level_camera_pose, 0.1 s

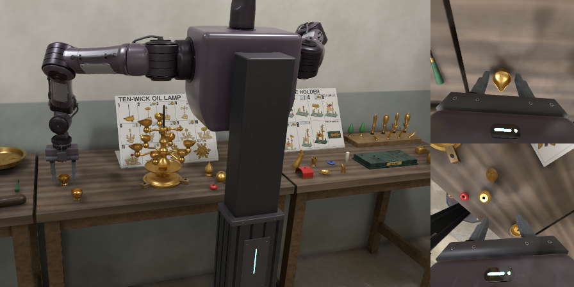R 120 616 1637, -1 100 0, 31 0 95, 62. L -513 724 1498, 0 100 0, 97 0 26, 57. Base. Camera 1536, 2 35 94, 100 -6 0
R530654659499600500531500595062 L372681624500600500597500526057 B500500500

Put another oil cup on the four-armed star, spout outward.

L372681625500600500597501526030
